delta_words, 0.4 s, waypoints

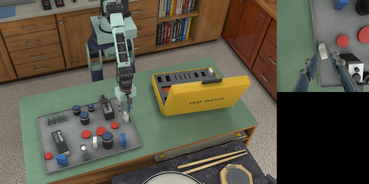R -41 1325 1067, 0 100 0, -86 0 -51, 35. Base. Camera 2294, 2 74 67, 100 -2 0

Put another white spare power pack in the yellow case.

R left 1 down 26
